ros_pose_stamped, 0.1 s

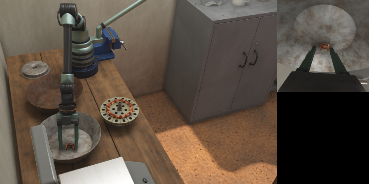R 531 -188 23, 46 -16 -87, 33 94 0, 50. Camera 1347 -273 967, -70 32 -64, 38 92 5
pose: {position: {x: 0.5314, y: -0.1881, z: 0.0228}, orientation: {x: 0.164, y: 0.954, z: -0.043, w: 0.249}}
gripper: {position: 0.0496}

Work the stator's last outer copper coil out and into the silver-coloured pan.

pose: {position: {x: 0.5287, y: -0.1868, z: 0.0388}, orientation: {x: 0.164, y: 0.954, z: -0.043, w: 0.249}}
gripper: {position: 0.0546}
